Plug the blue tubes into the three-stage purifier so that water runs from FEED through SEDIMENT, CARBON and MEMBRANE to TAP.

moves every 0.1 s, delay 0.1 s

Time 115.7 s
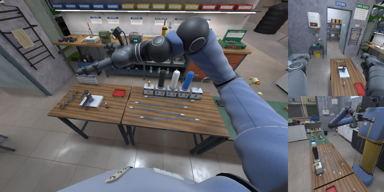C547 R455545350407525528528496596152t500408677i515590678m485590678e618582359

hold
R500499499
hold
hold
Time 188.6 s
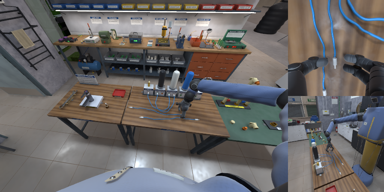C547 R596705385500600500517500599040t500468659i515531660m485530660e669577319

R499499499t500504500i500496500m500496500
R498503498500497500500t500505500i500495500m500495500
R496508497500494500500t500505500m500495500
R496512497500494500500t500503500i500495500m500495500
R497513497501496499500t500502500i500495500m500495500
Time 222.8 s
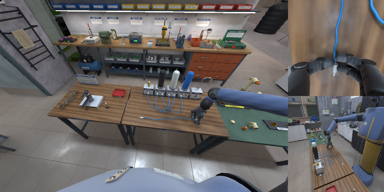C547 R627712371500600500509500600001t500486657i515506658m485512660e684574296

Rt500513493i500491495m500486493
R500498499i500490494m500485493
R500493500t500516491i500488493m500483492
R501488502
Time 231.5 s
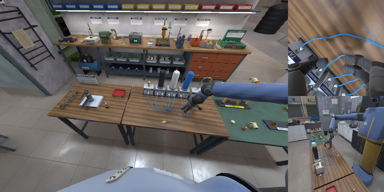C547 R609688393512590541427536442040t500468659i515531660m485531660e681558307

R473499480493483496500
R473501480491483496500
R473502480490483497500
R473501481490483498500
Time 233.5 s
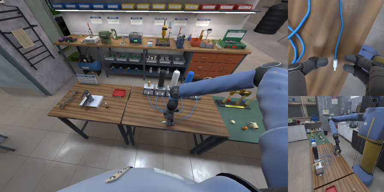C547 R557704365500600500516500401040t500468659i515531660m485531660e647564345

R498503500t500505500i500496500m500495500
R496509500t500506500i500495500
R496513499500501500500i500495500m500495500
R498513499t500503500i500495500m500495500
R499512499t500502500i500495500m500495500
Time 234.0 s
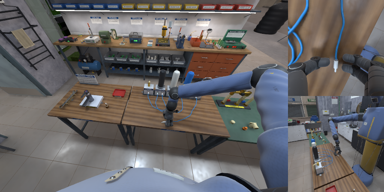C547 R556709365500600500516500401030t500473659i515526660m485526660e645567345

R499509499t500502500i500495500m500495500e499505500
Rt500503500i500495500m500495500
R499502499t500503500i500495500m500495500
Rt500504500i500495500m500495500
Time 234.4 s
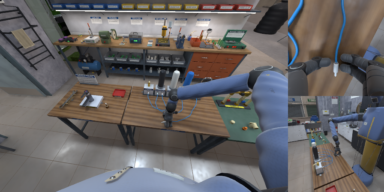C547 R556712365500600500516500401021t500476658i515520660m485520660e645569346

R499501499i500495500m500495500
Rt500504501i500496501m500496501
R499500499i500496501m500496501
R499499498t500504500i500496500m500496500
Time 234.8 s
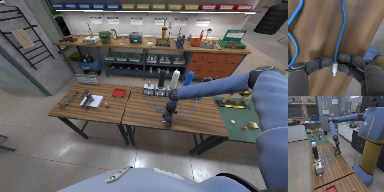C547 R556712365500600500516500401012t500480658i515515660m485515660e645568346

R499499498t500504500i500495500m500495500
Rt500499500i500495500m500500499
R499499499t500499500i500495500m500501500
Ri500495500
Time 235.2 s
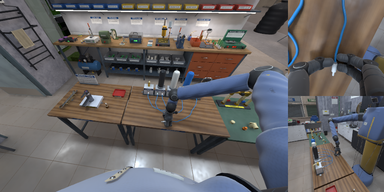C547 R556712365500600500516500401006t500482659i515510660m485513660e645568346

Ri500495500
Ri500495500
Rt500510495i500494496m500493496
Rt500519490i500488492m500486493
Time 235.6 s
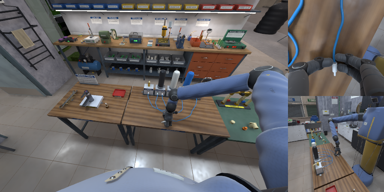C547 R556712365500600500515500401006t500481659i515505660m485514660e645568346

Rt500524485i500483488m500481489
Rm500481489
Rt500522485
R500496500i500483488
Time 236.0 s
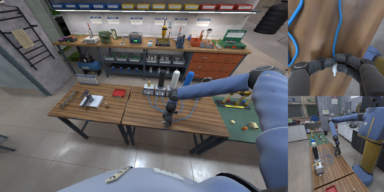C547 R556712365500600500515500401000t500486658i515505659m485512659e645568346

R502491501m500481489
R505485504500502500500i500482488
R511480508500507500500
R517478512500513500500m500480489
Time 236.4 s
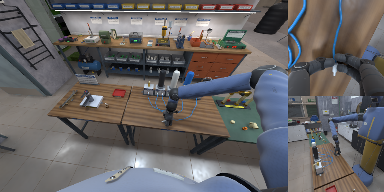C547 R558708366500600500513500401000t500486658i515505660m485512659e648565344

R522479515500517500500
R525482516500518500500e519488485
R525485517501519500500e516490486
R523489516501519499500t500522485
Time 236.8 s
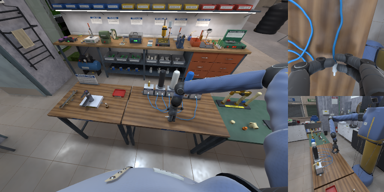C547 R568700373499600500488500401000t500486658i515505660m485512660e656560338

R523491516501519499500
R522492516501519500500
R521493515501519500500
R522495515501519500500
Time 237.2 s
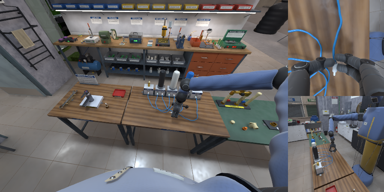C547 R578697380500600502460501408000t500486658i515505660m485512660e661559332

R520496515501519500500
R520496515501519500500e506500493
R520496515501519500500e505500494
R520497515501519500500e505502494
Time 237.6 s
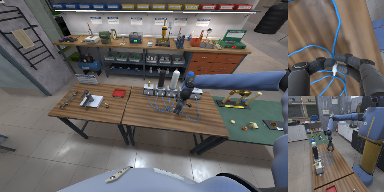C547 R586696386500600502438502421000t500486658i515505660m485512660e663559330

R519498514501518500500e505504494
R520498516501519500500e504504495
R519499516501519500500e503504496
R519499516501519500500e503505496
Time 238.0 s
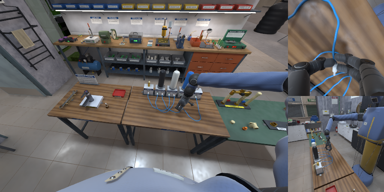C547 R596695394500600503416502445000t500486658i515505660m485512660e666560327

R519499517501519500500e502505497
R519500518501519500500e502504497
R519501519501519501500e499504501
R520501520501519501500
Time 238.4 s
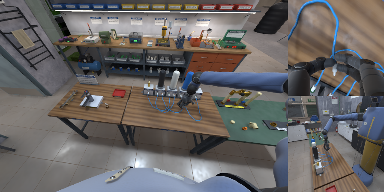C547 R605696402501600504404502471000t500486658i515505660m485512660e667561326

R520501521501519500500
R520502523502519500500
R520504526502519500500
R518505526501517500500
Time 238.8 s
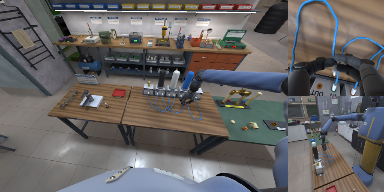C547 R614697412501600505400501500000t500486658i515505660m485512660e665563327

R513504523501513500500
R509504519501509500500
R505503514501505500500
R502502511501503500500
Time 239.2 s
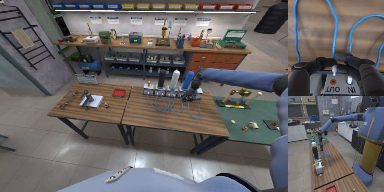C547 R619700421501600505401500517000t500486658i515505660m485512660e662566329

R501500507e492501509
R500499505e493500508
R499498502
hold
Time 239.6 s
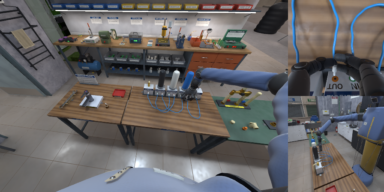C547 R620701425501600506402500519000t500486658i515504660m485512660e660566332

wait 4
Ri500482488
hold
hold
R501498505500495500500
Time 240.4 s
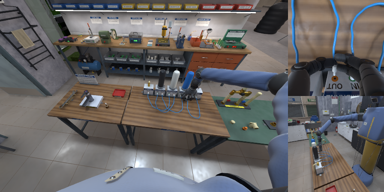C547 R620701425501600506402500519000t500486658i515504660m485512660e660566332

R502499510500492500500
R502500510500494500500
R501502507
R501503505
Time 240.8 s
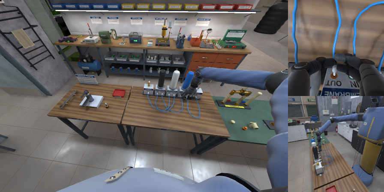C547 R621701429500600506401499511000t500486658i515504660m485512660e658566334

R500503505500500499500
R499499505499500499500
R499496506498500500500
hold
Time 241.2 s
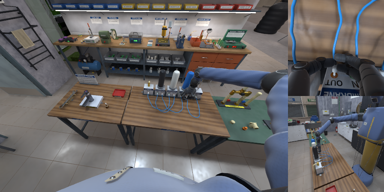C547 R621703431501600505401500511000t500486658i515504660m485512660e655567337

R500497503
hold
hold
R500498505
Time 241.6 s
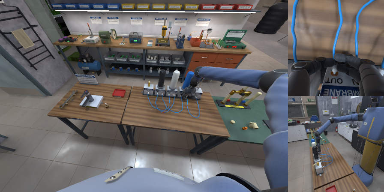C547 R622702432500600504401500511000t500486658i515504660m485512660e655567337

R500497509
R500497513
R500496515
R500497512
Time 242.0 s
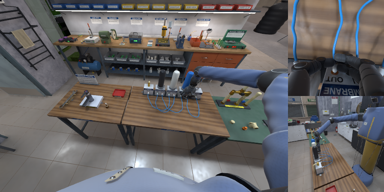C547 R622702435500600504401500511000t500486658i515504660m485512660e652568340

hold
R500498505
R499498501
R499498499
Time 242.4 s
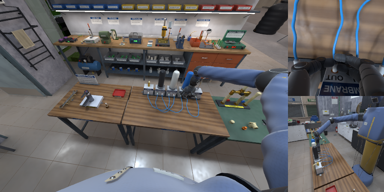C547 R622702435500600504401500511000t500486658i515504660m485512660e653568340

R499498498
hold
R498498499
R498498501
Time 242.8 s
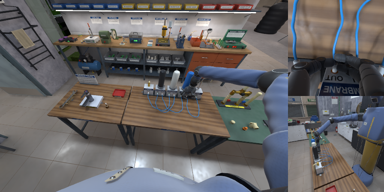C547 R622702433500600504401500511000t500486658i515504660m485512660e654567338

R499498502
R499498502
Rm500480488
hold
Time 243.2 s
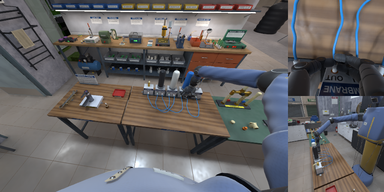C547 R622702434500600504401500511000t500486658i515504660m485512660e653568339

hold
R499498500t500519488i500486491m500484491
R499497499t500503501i500505503m500500502
R499492498t500483508i500528510m500521509
R497485496t500474509i500534510m500527508
R494473493t500472507i500533507m500528507e505487497
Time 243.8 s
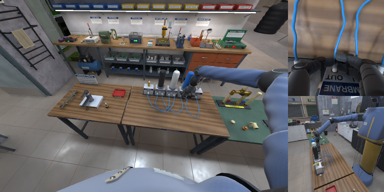C547 R622700433500600504401500511020t500478664i515519667m485522666e655566337

R490462489501500500500t500485503i500517502m500515503e510482494
R485456487504500499500t500496501i500506501e516479486
R480456483507500499500m500501500e520482481
R478457482509500499500e520484480
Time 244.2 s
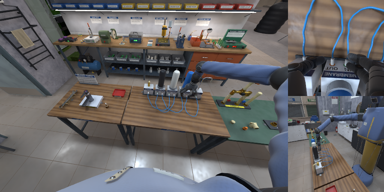C547 R617685429501600509401500511061t500458669i515542671m485542670e662557331

R475459480510501499500
R473462479510501499500t500499500
R472463478510500499500
R472464476510500499500
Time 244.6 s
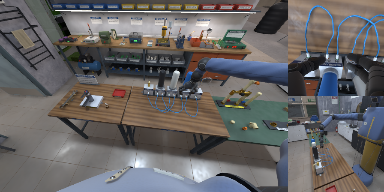C547 R608670422503597522401500512061t500458669i515542671m485542670e669553324

R473465474510500499500
R476469474509500500500e511489486
R482474476506500500500
R488481481504500500500
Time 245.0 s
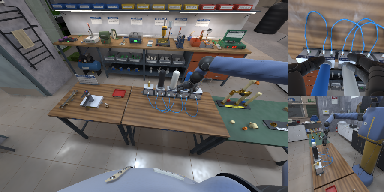C547 R596654411505592538401500512061t500458669i515542671m485542670e675546316

R494489488
R497495494500500500500
hold
hold
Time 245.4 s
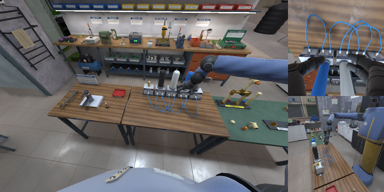C547 R594650407505591540401500512061t500458669i515542671m485542670e676545315

hold
R499498498
hold
hold
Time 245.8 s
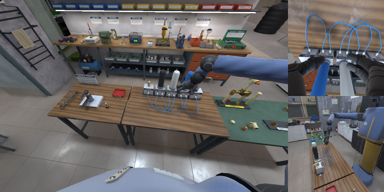C547 R594650407505592540401500512061t500458669i515542671m485542670e676545314

hold
hold
hold
hold
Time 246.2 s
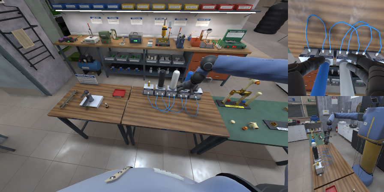C547 R594650407505592540401500512061t500458669i515542671m485542670e676545314

hold
hold
hold
hold
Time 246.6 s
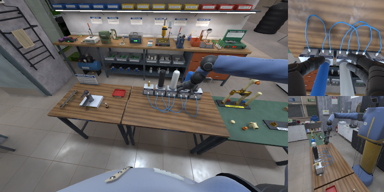C547 R594650407505592540401500512061t500458669i515542671m485542670e676545314

done
